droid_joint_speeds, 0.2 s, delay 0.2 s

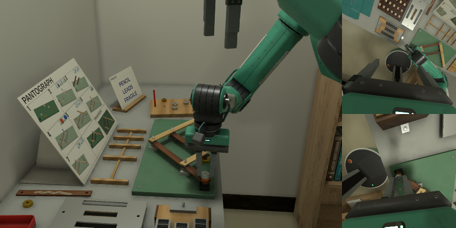R joints 29 16 -51 107 -146 111 170, 464 -53 850, 0 -1 -100, 93 -37 1, 23. L joints 91 26 -65 108 100 -114 85, 493 75 1237, 0 0 -100, 0 -100 0, 110. Torso joints 718. Base. Camera 723 699 1361, -20 -90 -40, -98 21 0

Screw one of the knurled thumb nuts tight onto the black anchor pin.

[0.01, 0.02, -0.01, 0.02, 0.01, 0.00, -0.03, 0.70, 0.00, 0.00, 0.00, 0.00, 0.00, 0.00, 0.00, 0.00, 0.000, 0.000, 0.000, 0.00]
